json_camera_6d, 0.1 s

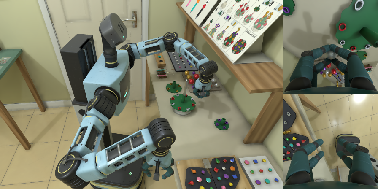R 57 279 689, 0 76 65, -99 -10 12, 36, tips 19 -26 131, 19 26 131, -19 26 131, -19 -26 131. L 342 -3 1095, 8 56 83, -96 -18 21, 0, tips 20 3 128, 19 -7 129, -19 -4 128, -19 7 129. Base. Camera 1601, 0 -76 -65
{"right": {"position": [0.057, 0.279, 0.689], "rotation": [-0.159, 0.643, -0.749, -0.987, -0.105, 0.120], "gripper": 0.036, "thumb": [0.019, -0.026, 0.131], "index": [0.019, 0.026, 0.131], "middle": [-0.019, 0.026, 0.131], "ring": [-0.019, -0.026, 0.131]}, "left": {"position": [0.342, -0.003, 1.095], "rotation": [-0.264, 0.812, -0.520, -0.961, -0.176, 0.212], "gripper": 0.000, "thumb": [0.020, 0.003, 0.128], "index": [0.019, -0.007, 0.129], "middle": [-0.019, -0.004, 0.128], "ring": [-0.019, 0.007, 0.129]}, "base": [0.000, 0.000, 0.000]}

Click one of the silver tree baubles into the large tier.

{"right": {"position": [0.057, 0.279, 0.689], "rotation": [-0.159, 0.644, -0.749, -0.987, -0.105, 0.120], "gripper": 0.036, "thumb": [0.019, -0.026, 0.131], "index": [0.019, 0.026, 0.131], "middle": [-0.019, 0.026, 0.131], "ring": [-0.019, -0.026, 0.131]}, "left": {"position": [0.298, 0.025, 1.038], "rotation": [-0.001, 0.756, -0.655, -1.000, 0.003, 0.004], "gripper": 0.000, "thumb": [0.018, -0.017, 0.115], "index": [0.019, 0.027, 0.103], "middle": [-0.019, 0.027, 0.104], "ring": [-0.019, -0.027, 0.103]}, "base": [0.000, 0.000, 0.000]}
